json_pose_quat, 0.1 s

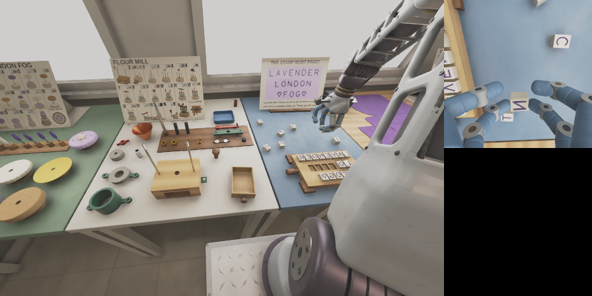R 782 -303 78, 0 2 -100, 100 -4 0, 33, tips 18 -25 131, 18 24 131, -18 22 148, -18 -18 147. Base. Camera 322 182 489, 67 -7 -73, -10 -99 0
{"arm": {"position": [0.782, -0.303, 0.078], "rotation": [0.008, -0.721, -0.693, -0.005], "gripper": 0.033, "thumb": [0.018, -0.025, 0.131], "index": [0.018, 0.024, 0.131], "middle": [-0.018, 0.022, 0.148], "ring": [-0.018, -0.018, 0.147]}, "base": [0.000, 0.000, 0.000]}

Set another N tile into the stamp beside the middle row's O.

{"arm": {"position": [0.710, -0.283, 0.079], "rotation": [0.030, -0.714, -0.699, -0.003], "middle": [-0.018, 0.016, 0.146], "ring": [-0.018, -0.012, 0.145]}}
